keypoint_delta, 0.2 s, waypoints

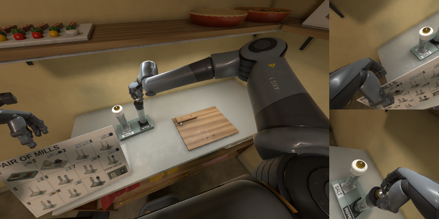R -154 419 478, 1 100 2, -77 -1 64, 31, tips 17 23 124, 26 71 125, 6 71 125, -13 40 66. L -448 346 190, 18 94 -30, 50 -35 -79, 59, tips 17 -9 124, 27 -85 125, 6 -85 125, -16 -85 121. Base. Head -16 47. Camera 683, 0 73 68, 100 0 0

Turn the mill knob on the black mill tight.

R499500502512499511488499489t500500500i500500500m500500500r500500500 L499500500502499496498503504t500500500i500500500m500500500r500500500 B500500500
